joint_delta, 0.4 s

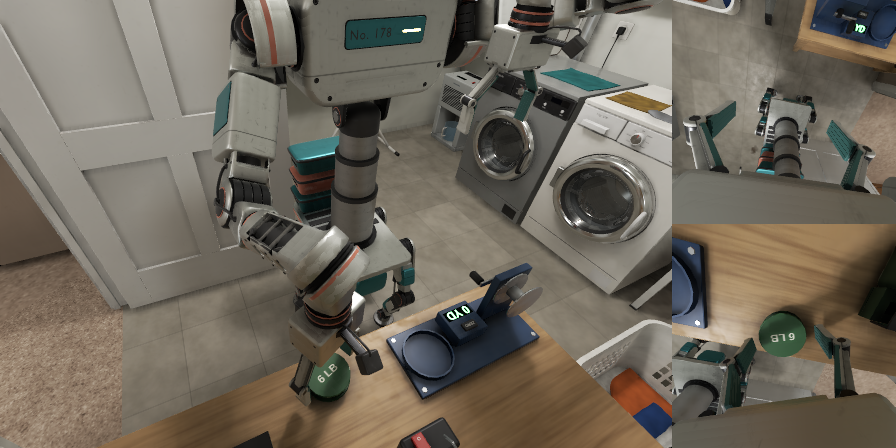R joints 43 21 -16 78 142 156 99, 620 -364 36, 0 0 -100, 42 -91 0, 100. L joints 112 28 -87 114 -105 115 -131, 408 97 304, 0 0 -100, 0 -100 0, 144. Torso joints 330. Camera 859 -474 600, -67 33 -66, 42 91 3

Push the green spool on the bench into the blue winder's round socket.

R493493510498496487502500
